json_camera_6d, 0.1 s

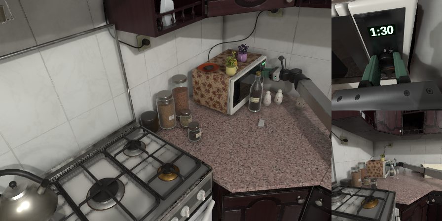R 641 -246 1522, -69 -22 69, 68 -52 52, 28. Camera 784, -11 -83 -55
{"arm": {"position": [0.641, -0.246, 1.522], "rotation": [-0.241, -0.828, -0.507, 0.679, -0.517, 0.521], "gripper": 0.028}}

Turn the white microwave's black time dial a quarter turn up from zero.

{"arm": {"position": [0.641, -0.247, 1.524], "rotation": [-0.227, -0.838, -0.496, 0.687, -0.499, 0.528], "gripper": 0.000}}
